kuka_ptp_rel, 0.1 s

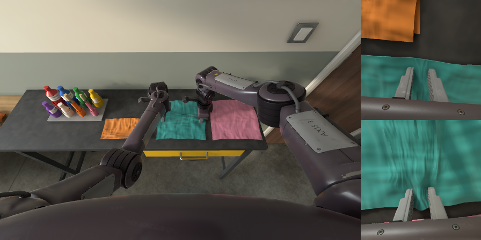R joints 72 6 -108 39 -64 3 39, 583 -110 863, 0 0 -100, 100 -4 0, 23. L joints 32 -12 -12 50 27 -83 -103, 590 91 864, 0 0 -100, 100 -4 0, 23. Torso joints 871. Base. Head 0 57. Camera 127 -1 1568, 54 0 -84, 0 -100 0

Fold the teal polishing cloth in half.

R: PTP_REL {A1 0.02, A2 0.25, A3 0.09, A4 0.50, A5 0.00, A6 -0.20, A7 0.17}
R: GRIP(19.9)
L: GRIP(22.4)
